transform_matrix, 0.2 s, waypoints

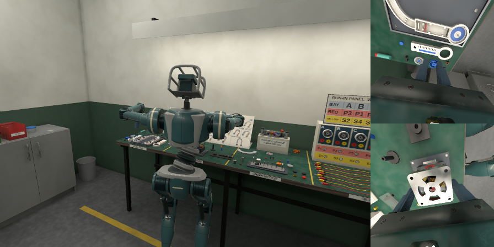R 320 -40 108, 1 0 -100, -97 25 -1, 90. L 495 578 129, 10 24 -96, -96 29 -3, 22. Base. Camera -1198 -259 611, 95 21 -23, 22 -98 2
right matrix: -0.249 -0.968 0.014 0.320 -0.968 0.249 -0.005 -0.040 0.001 -0.015 -1.000 0.108; gripper: 0.090
left matrix: -0.273 -0.956 0.104 0.495 -0.926 0.291 0.242 0.578 -0.262 -0.031 -0.965 0.129; gripper: 0.022
base: 0.000 0.000 0.000

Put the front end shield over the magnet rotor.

right matrix: -0.250 -0.968 0.015 0.320 -0.968 0.250 -0.005 -0.040 0.001 -0.016 -1.000 0.099; gripper: 0.078
left matrix: -0.273 -0.956 0.105 0.495 -0.926 0.291 0.242 0.578 -0.262 -0.031 -0.965 0.129
